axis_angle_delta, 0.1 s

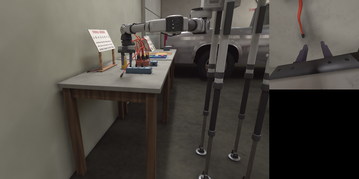R 718 173 910, 0 8 -100, -100 3 0, 44. Base. Camera 350 1302 1102, 26 -92 -31, -96 -26 -3

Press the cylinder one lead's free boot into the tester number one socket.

position: 4.0 0.4 -2.9; rotation: 0.16 -0.06 -0.99 14.6
base: 0.0 0.0 0.0
